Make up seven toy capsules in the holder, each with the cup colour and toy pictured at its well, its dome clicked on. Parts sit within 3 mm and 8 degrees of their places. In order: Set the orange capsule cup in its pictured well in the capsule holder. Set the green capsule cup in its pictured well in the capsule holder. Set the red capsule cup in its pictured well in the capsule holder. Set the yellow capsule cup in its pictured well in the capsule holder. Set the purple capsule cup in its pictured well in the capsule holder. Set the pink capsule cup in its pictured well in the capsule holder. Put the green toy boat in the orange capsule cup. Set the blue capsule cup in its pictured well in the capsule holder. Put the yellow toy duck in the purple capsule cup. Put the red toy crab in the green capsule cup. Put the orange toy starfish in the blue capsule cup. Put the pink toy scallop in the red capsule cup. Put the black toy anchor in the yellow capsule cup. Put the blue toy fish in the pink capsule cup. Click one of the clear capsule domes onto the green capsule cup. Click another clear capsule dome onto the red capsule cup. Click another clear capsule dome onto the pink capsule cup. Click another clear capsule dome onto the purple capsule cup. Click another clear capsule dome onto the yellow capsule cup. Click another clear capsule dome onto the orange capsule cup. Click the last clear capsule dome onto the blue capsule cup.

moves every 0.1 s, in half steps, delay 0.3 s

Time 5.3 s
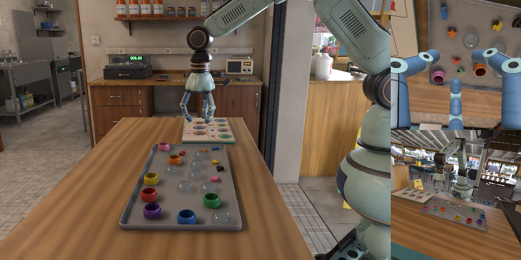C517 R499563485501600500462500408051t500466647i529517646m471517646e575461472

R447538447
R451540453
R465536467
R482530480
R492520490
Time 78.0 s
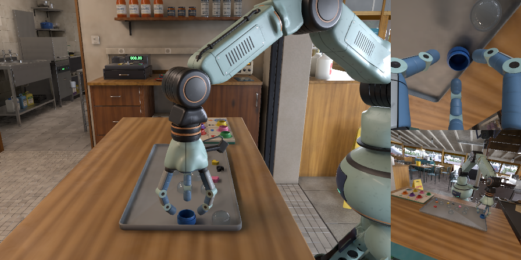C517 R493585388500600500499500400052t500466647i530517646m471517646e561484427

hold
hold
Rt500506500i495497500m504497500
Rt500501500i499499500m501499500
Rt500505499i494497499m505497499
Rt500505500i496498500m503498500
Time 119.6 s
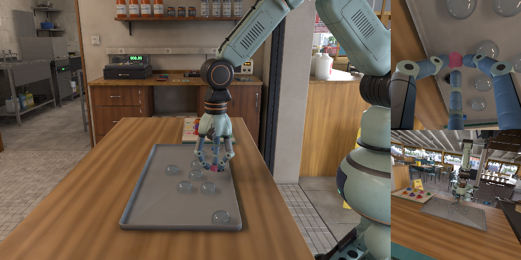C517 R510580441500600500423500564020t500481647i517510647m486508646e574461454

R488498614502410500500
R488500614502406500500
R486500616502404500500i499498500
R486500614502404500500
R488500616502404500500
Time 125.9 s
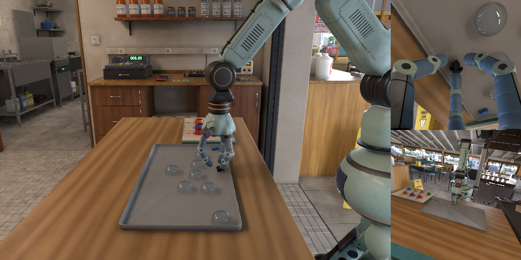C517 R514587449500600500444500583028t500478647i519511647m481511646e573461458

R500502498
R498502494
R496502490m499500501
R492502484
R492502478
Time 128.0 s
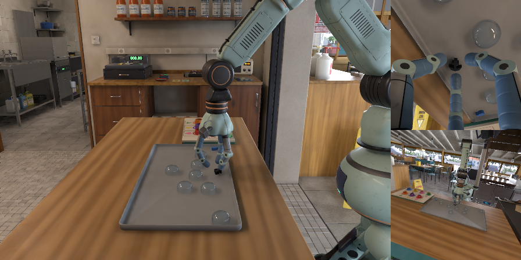C517 R512583444500600500439500579032t500475647i521512647m479512647e574460456

R500498510500404500500
R500500510500404500500
R500500510502404502500
R498502510502404502500
R498502510500406500500
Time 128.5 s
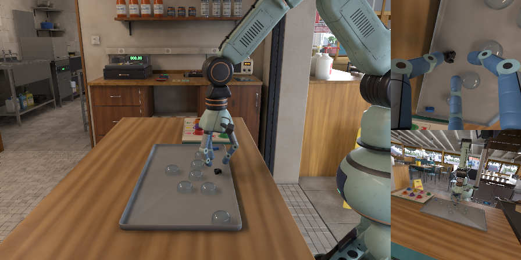C517 R512581447500600499400500502039t500472647i524513647m476514647e575459457

R500502508500422500500
R500502506500446500500
R500504502500472500500
R500504500500490500500
hold
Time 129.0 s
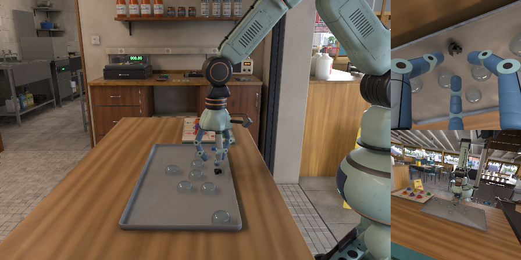C517 R511582449500600499429499430039t500472647i524514647m476514647e575460458

hold
R498520498
R494538496t500501500i499500500m501499500
R496538496i498499500
R498528498i499500500
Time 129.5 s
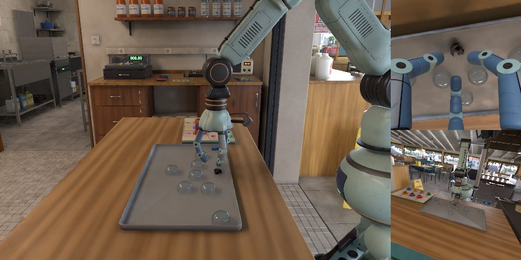C517 R511583449500600499435499424039t500472647i524514647m476514647e574461458

R500516500t500501500i498499500m501499500
Ri499500500
Rt500501500i498499500m501499500
Rm501499500
Rt500501500
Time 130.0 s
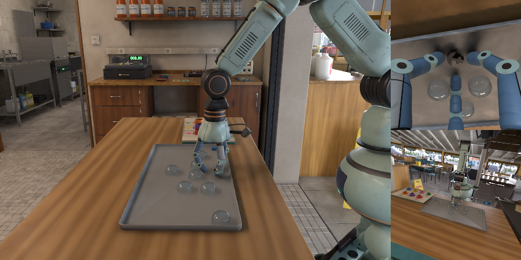C517 R511590449500600499435499424036t500474646i522513647m477513647e570464458

Rm501500500
Rt500501500
Rt500501500m501500500
Ri499499500
Rt500501500
hold
Rt500499500i502501500m499501500
Rt500498500i504502500m497501500
Rt500497500m497502500
hold
Rt500497500
Ri501501500
Rt500498501
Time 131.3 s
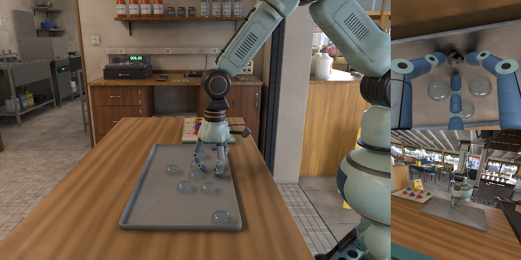C517 R511590449500600499435499424036t500474646i522513646m477513646e570464458

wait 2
R500492500
R500484500
R500476500t500501500
R500474500500498500500
R500474500500492500500t500502499i499499500m501499500
R502478498500482500500t500503499i498499500m502499500
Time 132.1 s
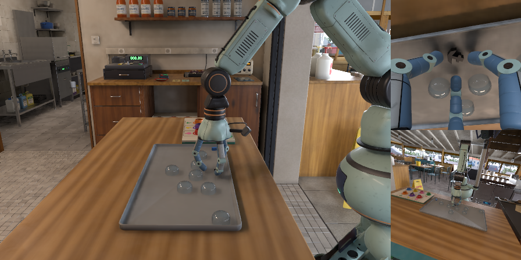C517 R511588449500600499435499424040t500471647i524514647m476514646e572462458

R502482498500452500500i499499500m501499500
R502486498502424500500t500501500
R504494496502418500500t500499500
R504502494502430500500t500500501i499499500m501499500
R502506496500458500500t500501500
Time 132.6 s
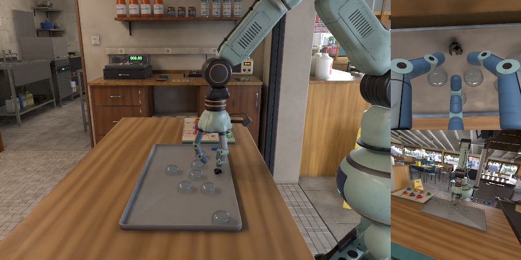C517 R511582448500600499450499413036t500474646i523513646m478513646e574460458

Rt500501500
R500504502500498500500
hold
R500500500
hold
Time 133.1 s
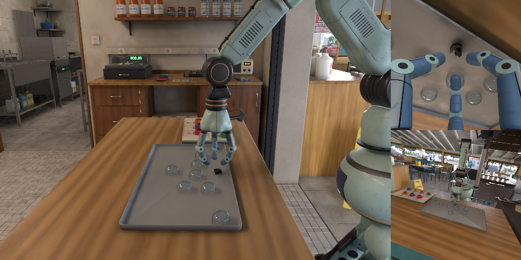C517 R512582448500600500498500400034t500475646i522512646m478512646e575460457

R500502500
R500518500
R500536500
R500538500t500501500i499500500m501500500
R500528500t500503500i498499500m502499500
R500514500t500501500i499500500m501500500
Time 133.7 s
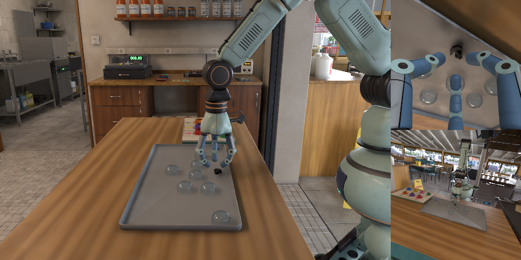C517 R512586448500600500498500400034t500475646i522512646m478512646e573462457

Ri499499500m501499500
R500502500t500501500i499499500
hold
R500500500t500505500i496498500m504498500
Ri496498500
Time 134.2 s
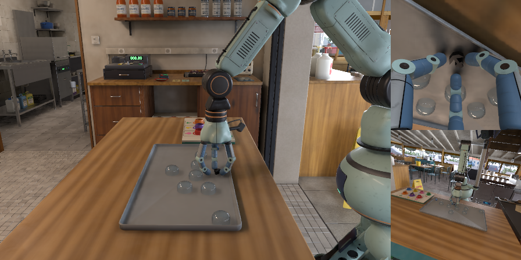C517 R512590448500600500498500400031t500476646i520511646m480511646e571464457

Rt500505500i496498500m504498500
Rt500502500i498499500m502499500
hold
Ri499499499
hold
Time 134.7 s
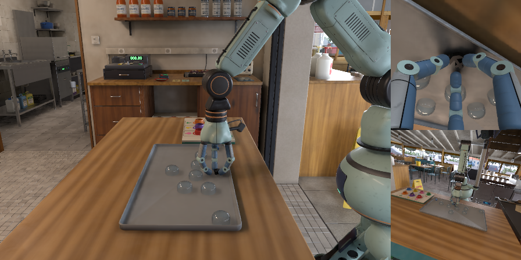C517 R512590448500600500498500400021t500481647i517510647m484509646e571464457

hold
R500484500
R500464502
R502446508500504500500
R504436520500508500500
R507446542500520500500
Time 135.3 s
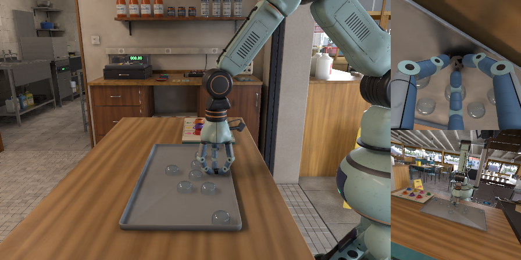C517 R512588448500600500498500400021t500481647i516510646m484509646e573462457

R509466564500534500500
R509482574500552500500
R509494576500568498500
R511500576500582498500i500499500
R512500578500590500500
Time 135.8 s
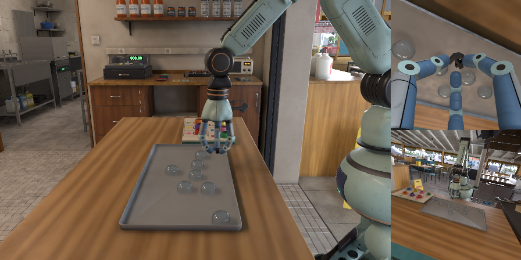C517 R513575457499600500483500401021t500481647i516510646m484509646e580456461

R512500578500592500500
R511500576500592500500
R511500576500592500500i499499500m501500500
R512500578500592500500
R512500578500592498500
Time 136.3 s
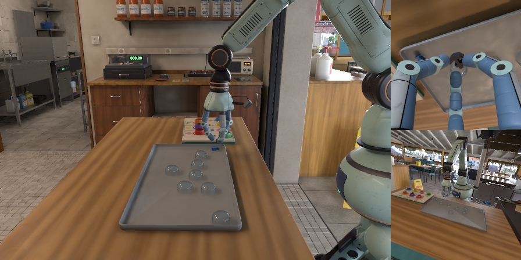C517 R516575480500600499414499448021t500481647i517510646m484509646e582455471

R510500578500594498500t500502499i498499499
R509500576500594500500
R511500576500592500500
R511500576502592500500
R511500576502592500500i499498500
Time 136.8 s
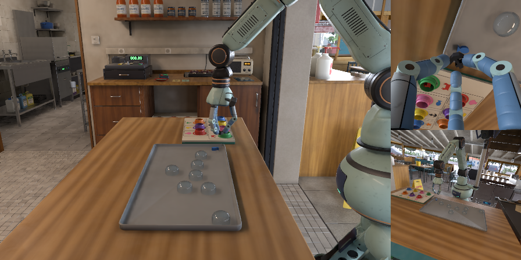C517 R519575499500600499403500525021t500482647i517510647m485509646e583456478

R510500578500594500500
R512500578500594500500
R512500578500592500500
R512500578500592500500
R512500578500594500500
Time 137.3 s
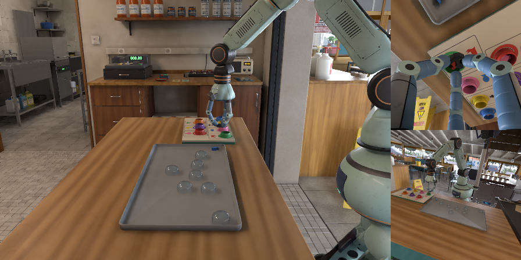C517 R522575522500600499466500594020t500482646i516510647m485509646e583460488

R512500578500594500500
R510500578500590500500
R509504576502584500500
R511510574502570500500
R511518570500554500500
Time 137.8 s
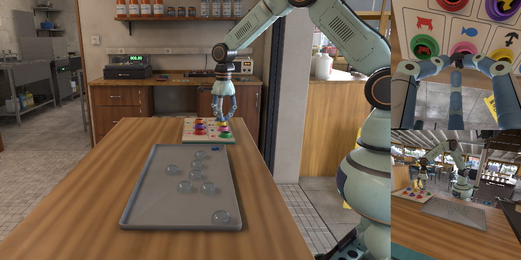C517 R525575543500600499551501586020t500482646i516510647m485509646e582466499

R507526552500536500500
R505528530502522500500
R500520512502510500500
R500510502
hold
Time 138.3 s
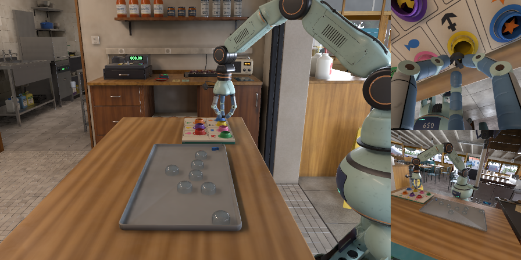C517 R527579559500600499586500551020t500482646i516510647m485509646e581472507

hold
hold
R500504500
R500508500t500501500
Rt500501500i500499500
Rt500499500i501501500m499501500
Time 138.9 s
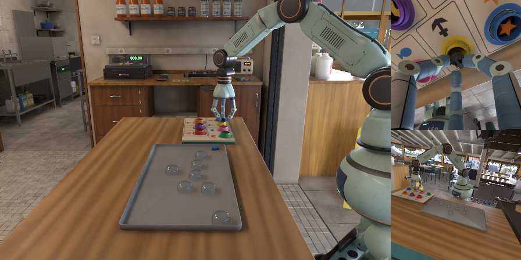C517 R527581561500600500588500547020t500482646i516510647m485509646e581474508

Rt500497500i503502500m497502500
Rt500495500i505503500m495503500
hold
Rt500497500i503501500
hold
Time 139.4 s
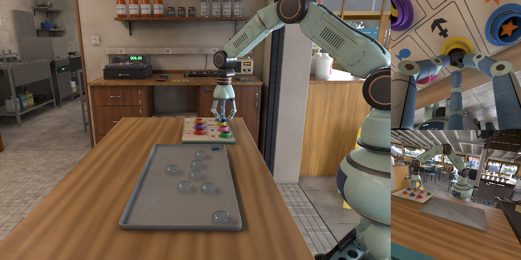C517 R527582561500600500588500547024t500480646i518511647m483510646e580474508

Ri500500499m499500500
hold
hold
R488500508i499499500
R478498516
R474500520
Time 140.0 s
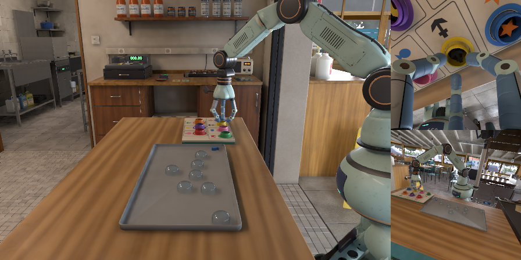C517 R527582561500600500588500547032t500476647i521512646m480512646e580474508

R476500520
R484508512
R494514504
R500512500
R500504500
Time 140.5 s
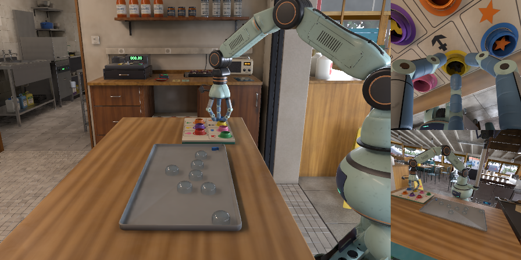C517 R523582565500600500588500547031t500476647i520512646m480512646e578479511

hold
hold
R500502500
R500508500
R500510500
hold
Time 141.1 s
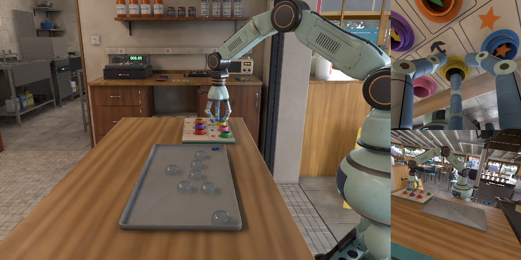C517 R522584565500600500588500547031t500476647i520512646m480512646e577481511

R500500500
Rm500500501
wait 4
R496502500
R494502502
R494502502
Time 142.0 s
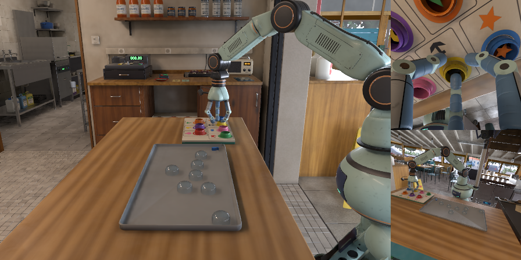C517 R522585565500600500588500547030t500476647i520512646m480512646e577481512

R496500500m499500500
R498488500
R502478500t500497500i503502500m496502500
R510480494m497502500
R518490488m498501500
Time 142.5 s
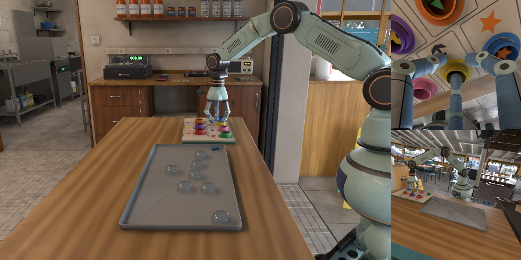C517 R521584565500600500588500547031t500476647i520512646m480512647e577482511

R514496492
hold
hold
R500500500
R500498498t500505500i496498500m504498500
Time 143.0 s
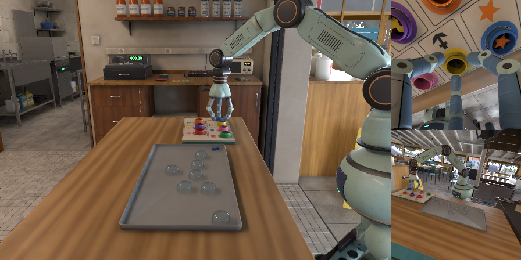C517 R523581564500600500588500547037t500473647i523513646m477513647e579478510

R498484492500498500500t500501500i499499500m502499500
R496472478500496500500t500504500i497498500m503498500
R489470442500486500500t500501500
R480474406500476500500t500502500i498499500
R476484386500470500500m502499500
R474494380500468500500m501500500
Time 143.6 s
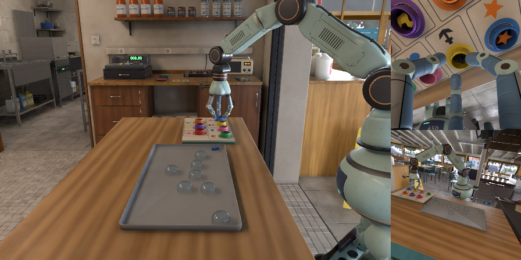C517 R522577558500600500586500551030t500477647i520512646m480512647e579473506

R474500376498466500500
R476500376498466500500
R476500376500464500500
R476502376500464498500
R476512380498466498500
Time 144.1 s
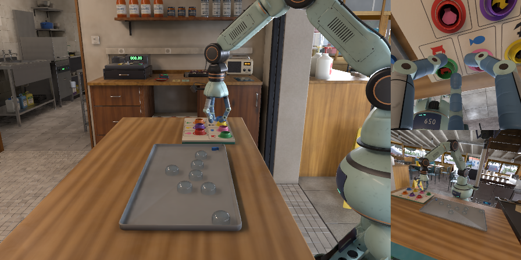C517 R515575525500600500567500574028t500478647i519511646m481511647e579463489

R476522392498468500500
R485528426498474500500
R493530462498482500500
R498522490
R500512498
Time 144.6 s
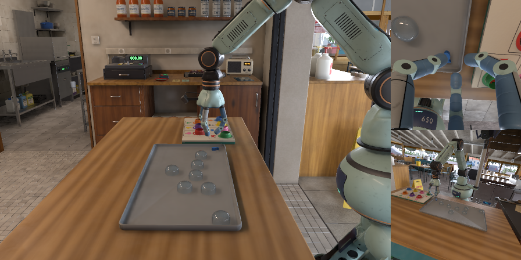C517 R510579497500600501541499591028t500478647i519511646m481511647e576462478

R500504500
hold
hold
R498520502
R498538502
R500534500
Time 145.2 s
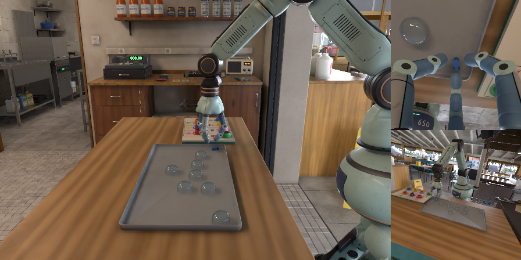C517 R510582495500600500538500592028t500478647i519511646m481511647e574463477

R500518500
hold
hold
hold
R498502498m499500501
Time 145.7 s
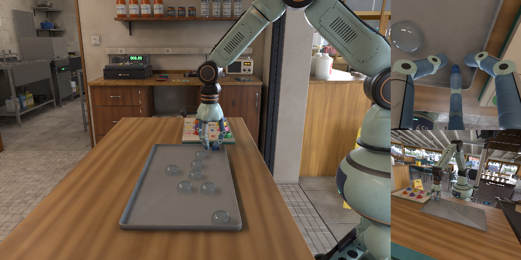C517 R509588495500600500538500592028t500478647i519511646m482511646e571466478

R494502494m498500501
R488502490
R482502486
R482502486
R486502490
R492502494m499500501
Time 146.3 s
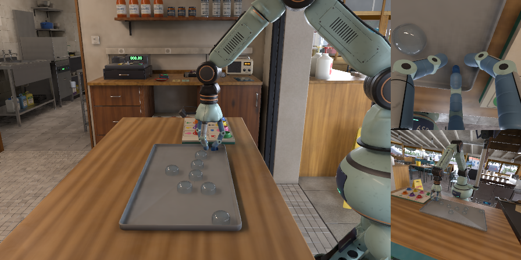C517 R508588494500600500538500592028t500478647i519511646m481511646e570467478

R496502496
hold
hold
hold
R500488500
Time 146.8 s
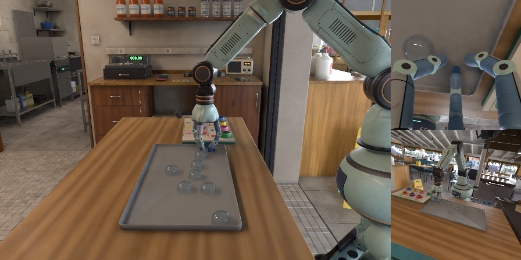C517 R505588492500600500538500592028t500478647i519511646m481511647e569468477

R504476502500496500500
R520470506500482500500
R538472511500466500500m500500499
R538484511500454502500
R530498509500452500500
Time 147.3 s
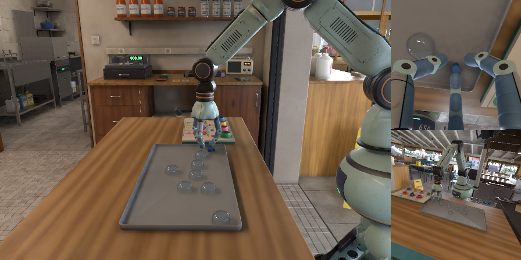C517 R507584492500600500533500595029t500478647i519511646m480511647e572465477

R516504506500468498500
R504504502
hold
hold
R500500500
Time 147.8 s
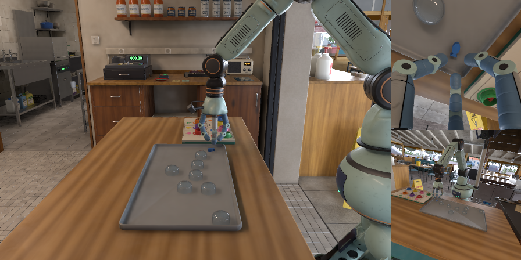C517 R513582494500600500502500600028t500478647i519511646m481511646e576461477

hold
R500504500
R500520500500498500500
R498534500t500501500m501500500
R498536500500498500500i499499500
R500528500t500503500i497499500m503499500
R502516498t500501500i499499500m501499500
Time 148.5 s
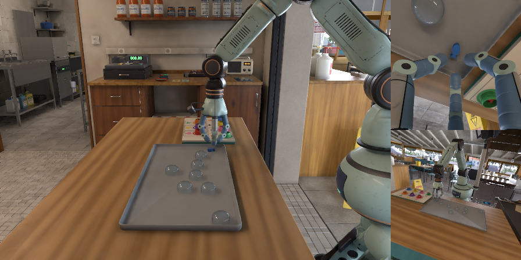C517 R513585494500600500501500600028t500478647i519511646m481511646e574463478

Rt500502500i498499500m502499500
hold
Rt500505500i496498500m503498500
Rt500505500i496498500m504498500
Rt500505500i496498500m504498500
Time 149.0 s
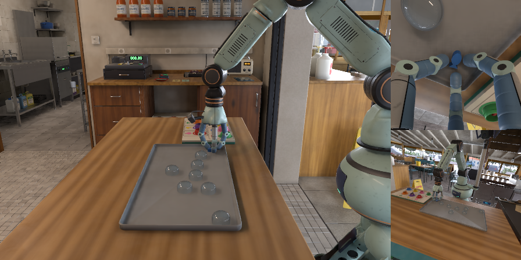C517 R513590494500600500501500600024t500480647i517510646m483510646e572465478

Rt500503500i496498500m504498500
Rt500501499i499499499m501500499
hold
Rm499500500
Rt500501500i499499500
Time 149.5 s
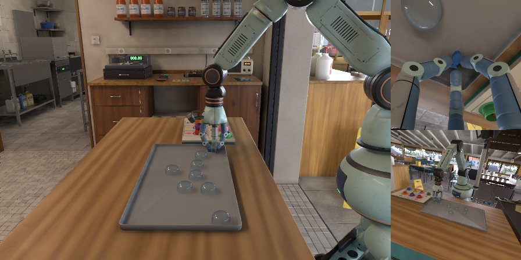C517 R513590494500600500501500600014t500486647i513508647m487508646e572465478

Rm500499500
hold
hold
R500484500
R500464502i499498499
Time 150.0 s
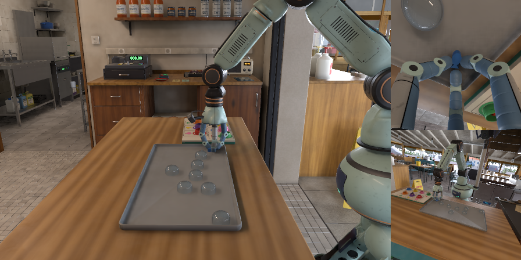C517 R513590494500600500501500600014t500486646i513508647m487507646e572465478

R504446510500506500500
R508436522500516500500
R513446544500540500500
R517464564500566500500
R521484576498584500500
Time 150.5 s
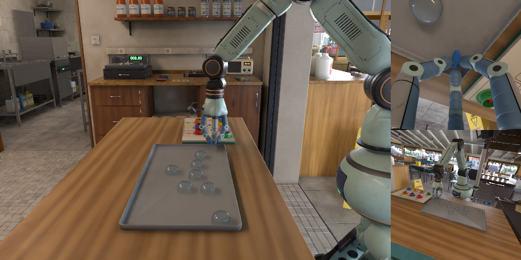C517 R514582496500600500504500600013t500486647i513508646m487507646e576462478

R524494578498592500500
R524500578500594498500
R522500580500596498500
R522502578500594500500
R524502578502594500500
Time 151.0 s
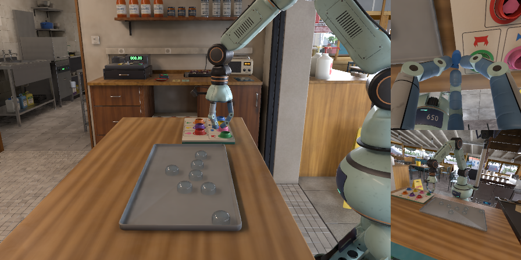C517 R519575514499600499567501574013t500486647i513508646m487507646e582459483

R524510578502594498500
R521518574500590500500
R515526552500570500500
R509526528502546500500
R502520512502524500500
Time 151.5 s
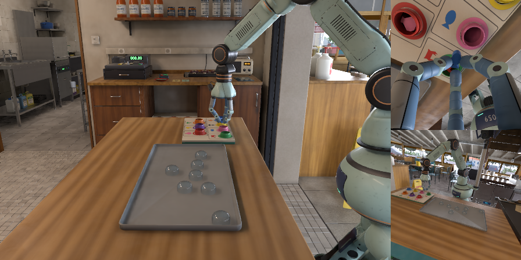C517 R525577537500600499599500486013t500486647i513508646m487507646e583463495

R500510504
R500504500
hold
hold
R500504498
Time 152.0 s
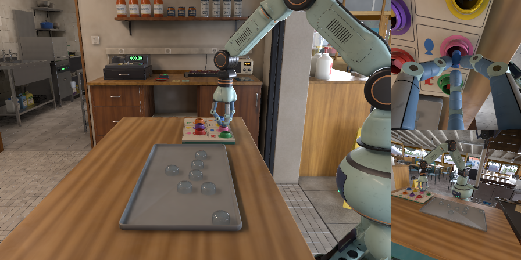C517 R526581541500600500594500465013t500486647i513508646m487507646e581466498

R502508498i500499500
Ri500499500
Rt500499500i501501500m499501500
Rt500496500i503502500m497502500
Rt500495500i504502500m496502500
Rt500495500
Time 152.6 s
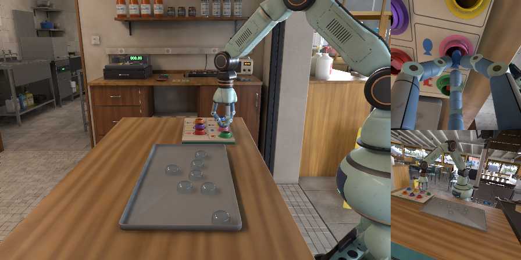C517 R527582540500600500594500465014t500486647i513508647m487507646e581466498

Rm498501501
Ri501501500m499501501
Rm499501501
hold
hold
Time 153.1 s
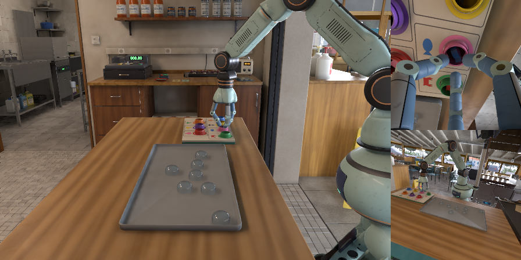C517 R527582540500600500594500465024t500480647i517510647m483509646e581466498

R498500516t500497500i503501500m497502500
R497498534
R495498540
R495498536i501501500
R498506522
R500510508
